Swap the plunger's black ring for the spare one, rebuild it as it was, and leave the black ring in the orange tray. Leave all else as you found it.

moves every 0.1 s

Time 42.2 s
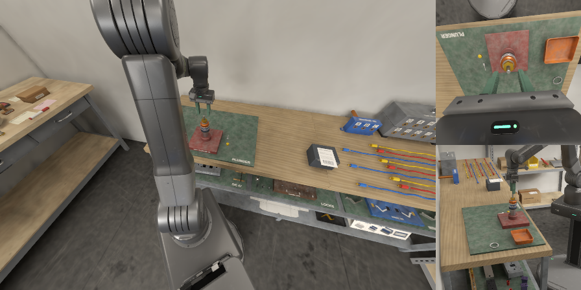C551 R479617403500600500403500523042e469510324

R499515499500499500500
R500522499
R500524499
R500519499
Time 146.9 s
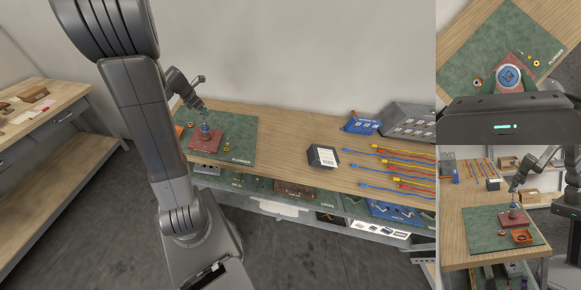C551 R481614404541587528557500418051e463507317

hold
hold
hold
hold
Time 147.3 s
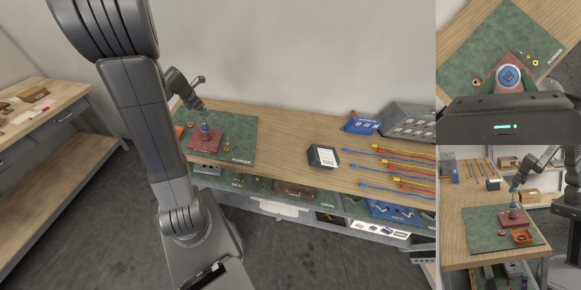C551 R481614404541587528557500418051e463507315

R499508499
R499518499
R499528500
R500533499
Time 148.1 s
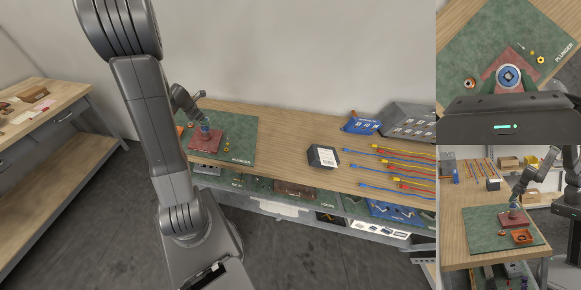C551 R480631404541587528557500418051e460511327

hold
hold
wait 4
R499507499
R499514499
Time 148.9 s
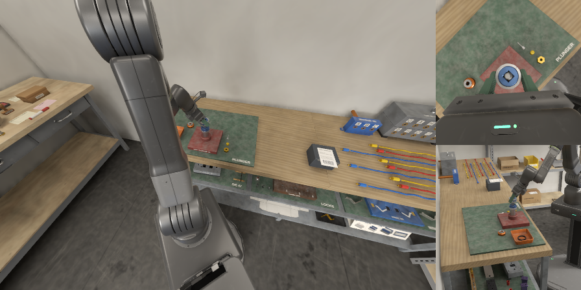C551 R480632404541587528557500418051e460512328

R500515499
R500512499
R500509498
R500505498
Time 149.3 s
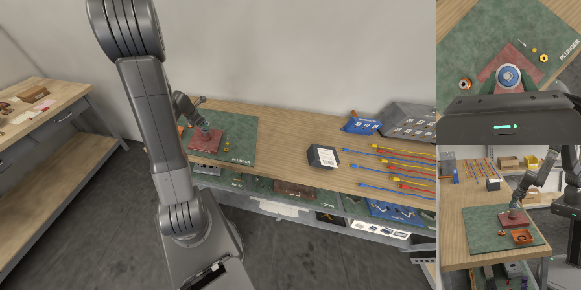C551 R480639404541587528557500418051e459515333

R500502499
hold
hold
R500500499500500500514
hold
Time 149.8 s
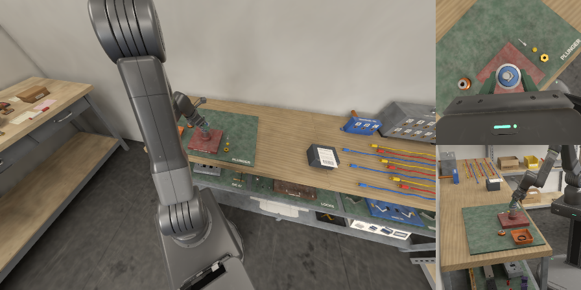C551 R480639404541587528557500418051e459515334

hold
hold
hold
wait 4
R491499493501500500497
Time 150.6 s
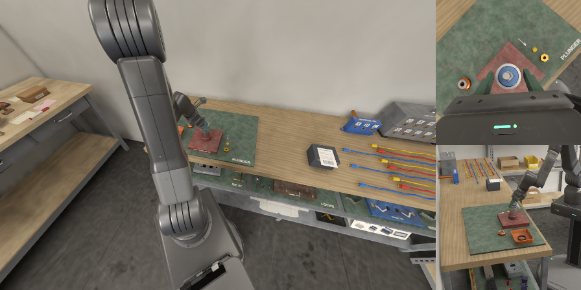C551 R480639404541587528557500418065e459515334

R481499486
R470500481
R464502482
R469506498
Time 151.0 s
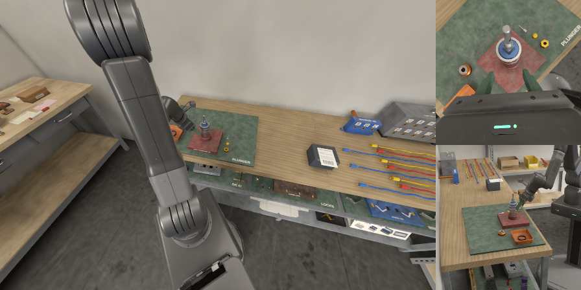C551 R467640397541586529557501418062e453514330

R477511519499500500500
R483515535
R485516543
R486517546
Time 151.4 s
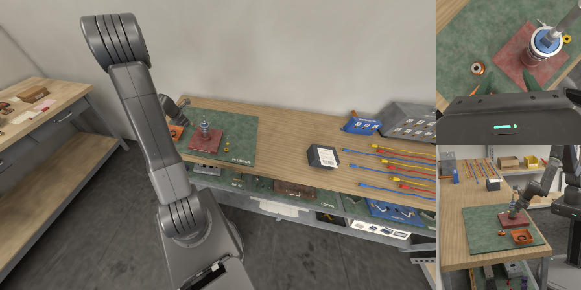C551 R459647413541587528557500418062e447522341

R487517546
R487516546
R487515544
R490513535
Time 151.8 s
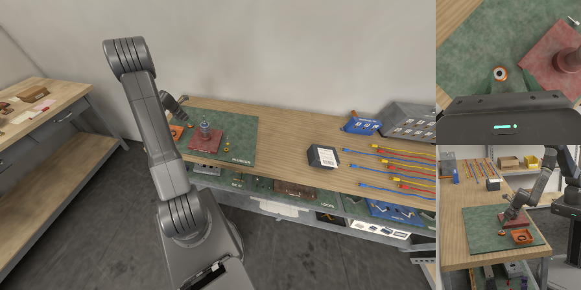C551 R453654433541587528557499418062e442535355

R493509525501499500500
R496504512
R499500503
hold
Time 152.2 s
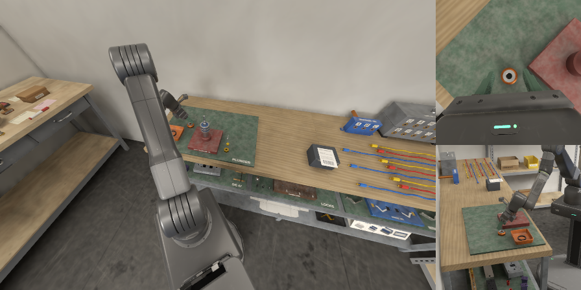C551 R452656438541587529557500418062e440540359

hold
R500507499
R500516500
R501523500
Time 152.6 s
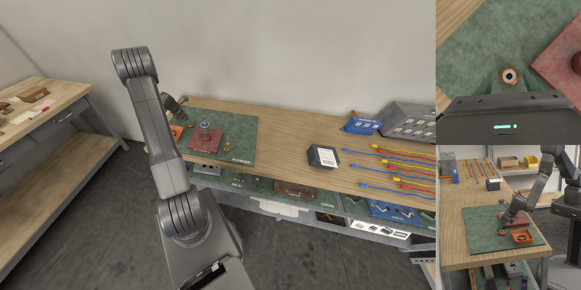C551 R452661438541587529557500418062e440542361

R501524499
R500518498
R500510499
R500505499
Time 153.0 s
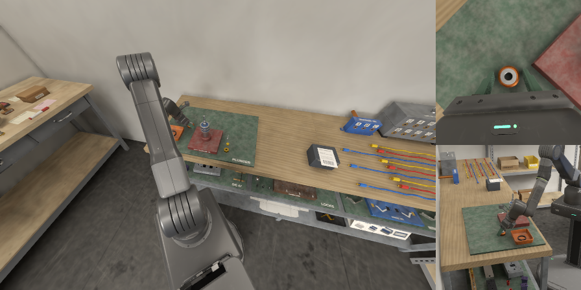C551 R452668438541587529557500418062e439547364

hold
hold
R500499499500500500481
hold
hold
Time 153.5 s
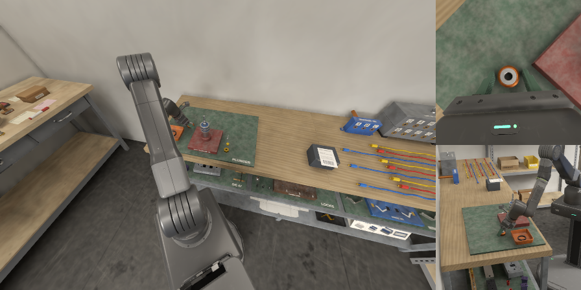C551 R452669438541587529557500418050e439547364

hold
hold
hold
R500494499
R501487498
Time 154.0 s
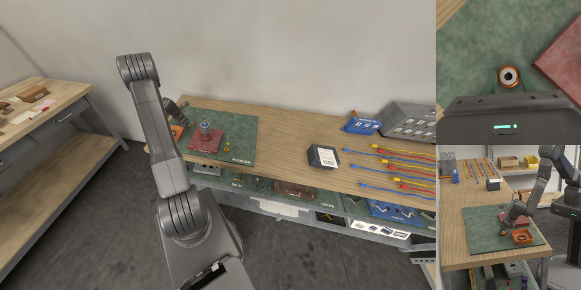C551 R452667438541587529557500418047e439546364

R503477495
R507468490
R513461484
R517458479
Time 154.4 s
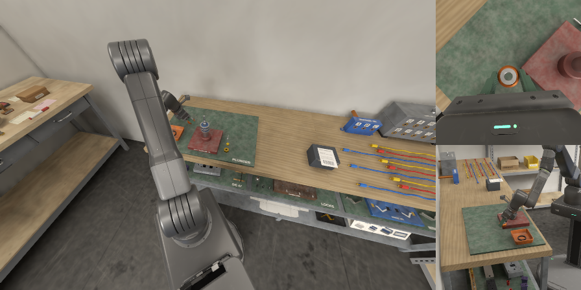C551 R455655434541587529557500418047e443537357

R519457477
R519457476
R519458476
R519458477
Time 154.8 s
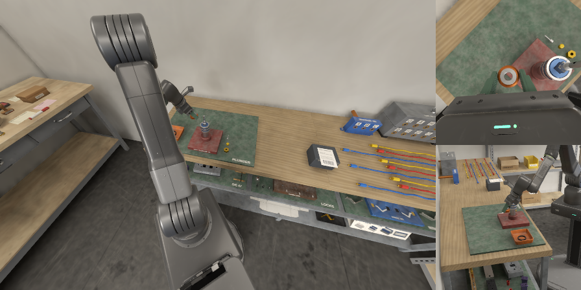C551 R464635423541587529557500418047e450522343

R519457477
R519458476
R519464476
R518471477500501500500
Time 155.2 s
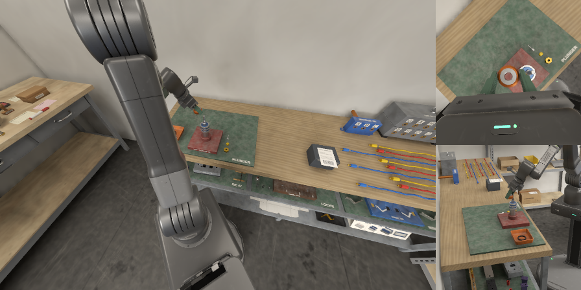C551 R472619414541587529557500418047e458512327

R519481476
R520490476
R516496481
R509498487
